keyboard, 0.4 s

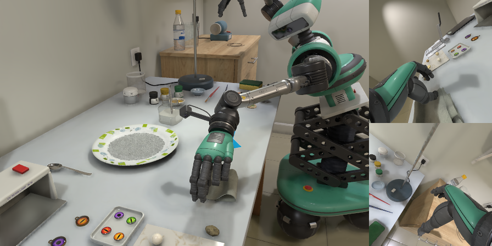R 222 91 1409, 0 100 0, -93 0 37, 96, tips 15 -12 123, 21 106 124, 4 106 125, -13 107 122, -28 104 102. L 27 387 488, -14 91 -38, 29 41 87, 37, tips 15 -21 125, 24 -73 126, 6 -73 125, -10 -40 66, -22 -40 59. Camera 414, -1 42 91, 100 3 0

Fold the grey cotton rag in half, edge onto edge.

L> d37 w11 q13 z5 thumb 0 1 1
